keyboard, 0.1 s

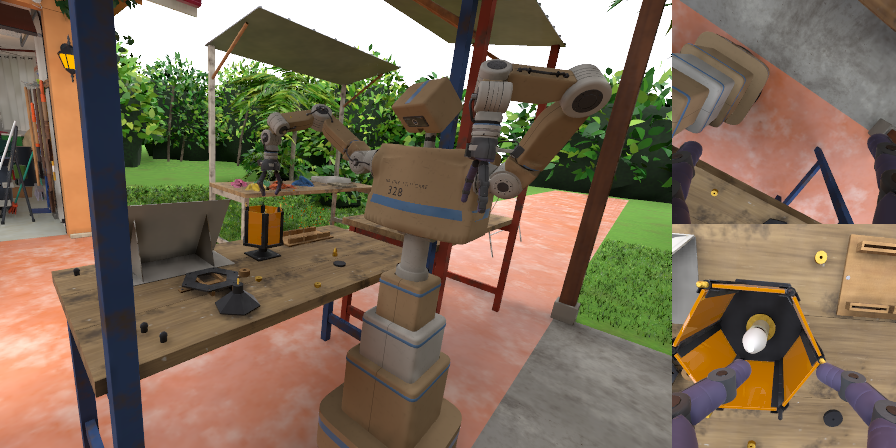R -274 231 1414, 1 100 1, 67 -2 75, 51, tips 0 -34 146, 0 34 147. L 337 103 755, 0 100 0, -14 -1 -99, 126, tips 0 75 146, 0 -74 147. Base. Camera 515, 2 24 97, 100 -9 0

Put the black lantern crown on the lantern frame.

R> s1 L> s1 B 13 4 1.0
